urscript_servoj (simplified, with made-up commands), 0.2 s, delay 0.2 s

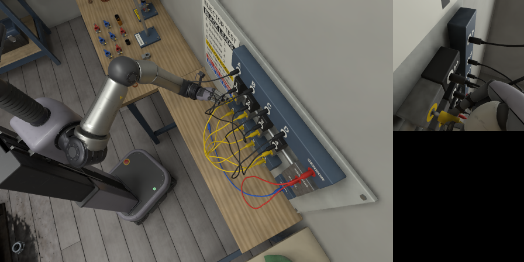R joints 123 -5 -8 95 80 91 -8, 535 -368 1065, 34 -88 -35, -19 -42 89, 1, tips 11 30 104, 13 49 105, 6 37 53, -8 37 47. Torso joints 776. Base. Camera 174 -617 1819, 24 31 -92, 66 -75 -8
servoj([2.1438, -0.0910, -0.1364, 1.6557, 1.3898, 1.5847, -0.1357])
rq_move(252)
set_thumb([0.011, 0.030, 0.104])
set_index([0.013, 0.049, 0.105])
set_middle([0.006, 0.037, 0.053])
set_ring([-0.008, 0.037, 0.047])
set_torso([0.776])
set_base([0.000, 0.000, 0.0000])

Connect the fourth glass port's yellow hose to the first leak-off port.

servoj([2.1625, -0.0958, -0.1383, 1.7078, 1.3632, 1.5748, -0.0765])
rq_move(236)
set_thumb([0.012, 0.024, 0.105])
set_index([0.012, 0.054, 0.106])
set_middle([0.005, 0.037, 0.061])
set_ring([-0.008, 0.034, 0.055])
set_base([0.000, 0.000, -0.0001])
